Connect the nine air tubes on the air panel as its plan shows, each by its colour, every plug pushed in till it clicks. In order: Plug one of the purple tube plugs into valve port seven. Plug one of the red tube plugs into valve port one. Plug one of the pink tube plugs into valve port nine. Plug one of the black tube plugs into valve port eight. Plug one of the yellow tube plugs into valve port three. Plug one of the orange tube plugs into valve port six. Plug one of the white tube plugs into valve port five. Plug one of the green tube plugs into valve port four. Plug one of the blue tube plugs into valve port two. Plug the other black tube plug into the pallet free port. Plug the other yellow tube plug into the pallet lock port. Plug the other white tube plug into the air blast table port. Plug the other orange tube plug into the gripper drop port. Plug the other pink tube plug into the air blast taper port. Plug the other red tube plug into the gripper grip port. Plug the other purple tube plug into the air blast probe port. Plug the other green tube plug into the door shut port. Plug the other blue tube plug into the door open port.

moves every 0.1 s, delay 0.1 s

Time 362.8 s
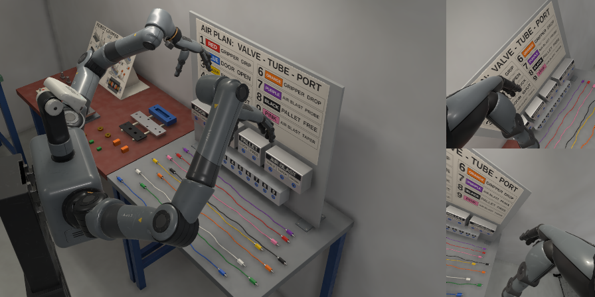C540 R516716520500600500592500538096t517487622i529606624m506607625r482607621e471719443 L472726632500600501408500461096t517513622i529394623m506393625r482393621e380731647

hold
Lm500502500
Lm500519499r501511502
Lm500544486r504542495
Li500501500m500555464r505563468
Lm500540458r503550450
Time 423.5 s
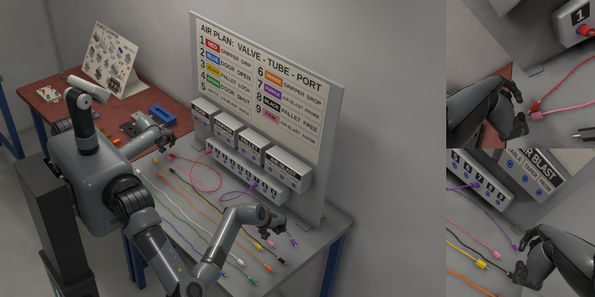C540 R545844539504600499580498561009t518528607i526564609m506544575r487540567e472803451 L434861687500600500450500413008t517471608i525436609m506456575r487460567e361830603

R512503481501507504500
R506501492500503502500
hold
hold
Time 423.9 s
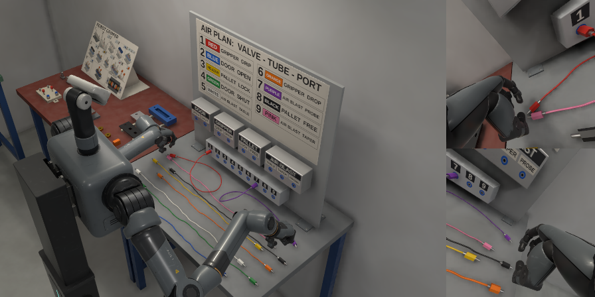C540 R548845534499600501583501555009t518528607i526564609m506544575r487540567e471802450 L434861687500600500450500413008t517471608i525436609m506456575r487460567e361830603

hold
L501504497500501500500
L502509495500503500500
L502515493500505500500
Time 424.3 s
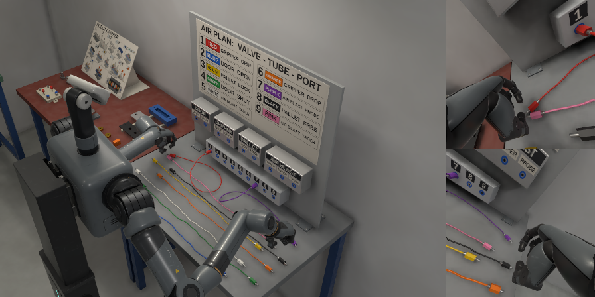C540 R548845534499600500583501555009t518528607i526564609m506544575r487540567e471802450 L434862686500600500449499414008t517471608i525436609m506456575r487460567e360830603

L503518492500506499500
L503518493500504499500
L501516496500502500500
L500513499
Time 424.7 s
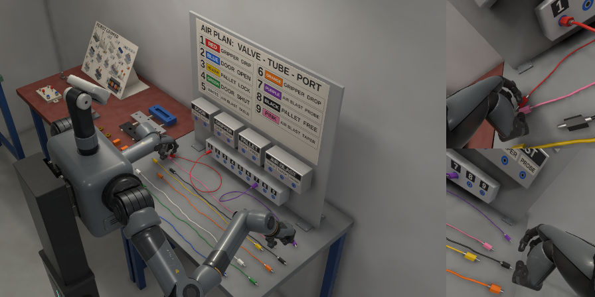C540 R548845534499600500583500555009t518528607i526564609m506544575r487540567e471802450 L436870683500600500444500417008t517471608i525436609m506456575r487460567e359830601

L500512499
L499513499i500498502
L499514499i500497504
Li500496505
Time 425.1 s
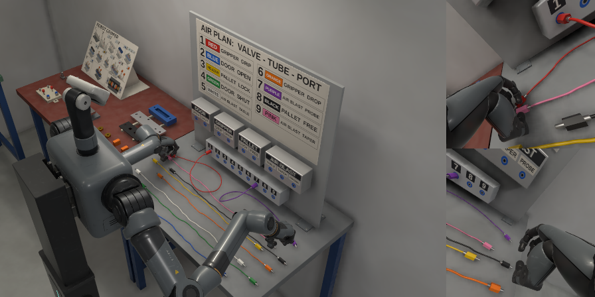C540 R548845533499600501583500555009t518528607i526564609m506544575r487540567e471802450 L436871683501600502443502418007t517471608i525439605m506456575r487460567e359830600

Li500495506
Li500493507
hold
Li501492507
Li501491507
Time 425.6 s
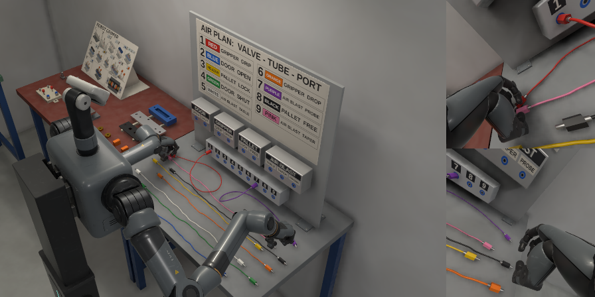C540 R548845533499600501583500555009t518528607i526564609m506544575r487540567e471802450 L436871684502600502443503418007t517471608i525439606m506456575r487460567e359830600

Li501491508
Li501491508
Li501490508
hold
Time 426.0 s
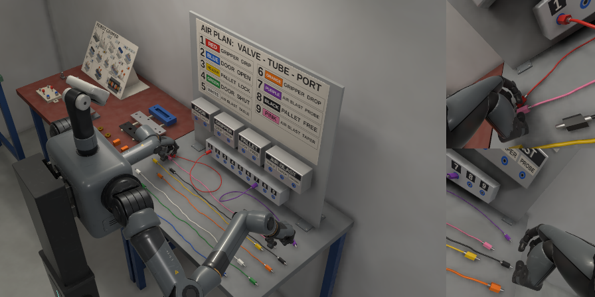C540 R548845533499600501583500555009t518528607i526564609m506544575r487540567e471802450 L436871684502600502443503418007t517471608i525438608m506456575r487460567e358830600

L499515499i501490507
L499511499
L499503499i501489507
L498494501
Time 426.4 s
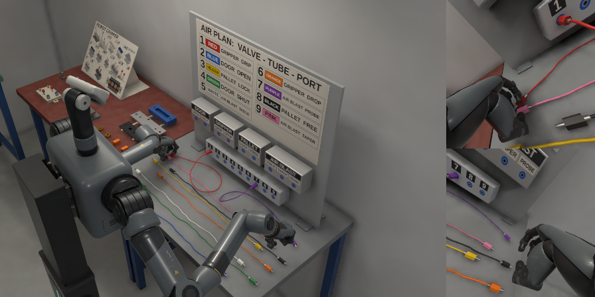C540 R548845533499600501583500555009t518528607i526564609m506544575r487540567e471802450 L436870683502600501443502418008t517471608i525437609m506456575r487460567e358830600

L496482505
L494476508i500496501
L494479506i499506496
L495487503i499509495
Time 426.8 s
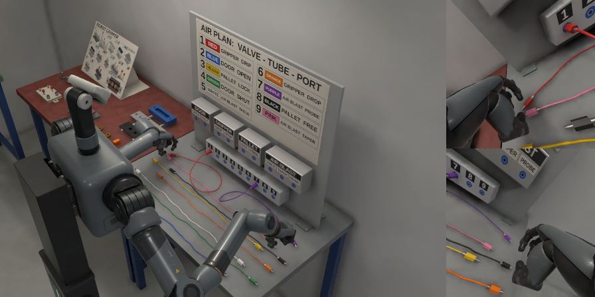C540 R548845534499600500583501555009t518528607i526564609m506544575r487540567e471802450 L434863685500600500443500418013t517471608i526427614m506456575r487460567e358830602

Li499507495
hold
L500501501i500501499
hold
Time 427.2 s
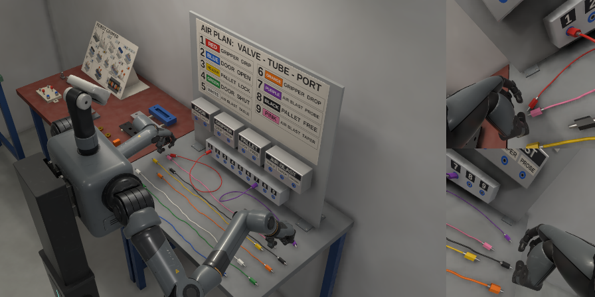C540 R548845534499600500583501555009t518528607i526564609m506544575r487540567e471802450 L433861686500600500443500418008t517471608i526436609m506456575r487460567e357830603

hold
L502503497t500499500i500502500
L506507494t500499499i500502499
L510514489t501495498i500506498m500500498r500500498
